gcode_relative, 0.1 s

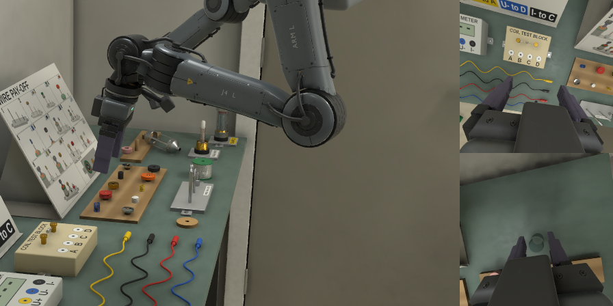R 646 -433 45, 38 8 -92, 21 -98 0, 46. L 323 261 195, 19 5 -98, 25 -97 0, 94. Base. Camera -297 1542 641, 27 -92 -29, -95 -30 6

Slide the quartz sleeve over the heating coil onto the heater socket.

T1 G91 G1 X0.0 Y0.0 Z0.0 A0.0 B0.0 C0.0 S22.6
